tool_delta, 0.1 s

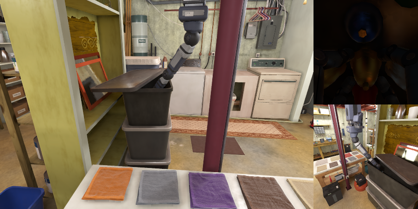R -46 707 1544, 0 100 0, 100 0 4, 53, tips 0 -34 146, 33 1 147, 0 36 147, -35 0 146. Base. Camera 677, 0 35 94, 100 0 0

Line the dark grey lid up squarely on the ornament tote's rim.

R500500500500500500497t500501500i501500500m500498500r502500500 B500500500
